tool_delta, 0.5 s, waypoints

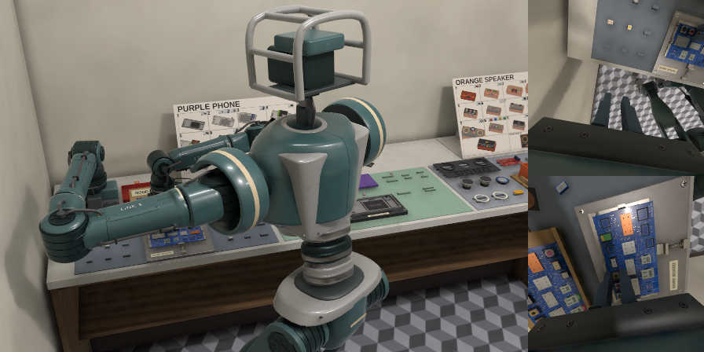R -276 926 1383, 2 100 1, 27 0 -96, 14. L -404 797 1178, 1 100 -1, 96 0 27, 18. Base. Camera 953, 0 48 88, 100 -1 0

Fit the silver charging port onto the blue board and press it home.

R502500487 L500500500 B500500500
